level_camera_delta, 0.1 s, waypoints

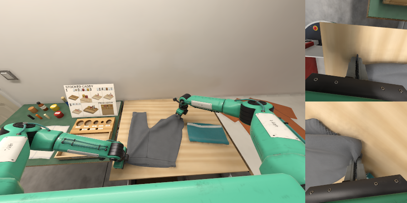R 233 731 524, -4 100 -5, 66 7 74, 5. L -189 762 186, 1 100 1, 4 -1 100, 4. Base. Camera 939, 0 71 70, 100 0 0

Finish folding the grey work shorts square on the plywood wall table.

R507523505505488495511 L500500500500500500499 B500500500
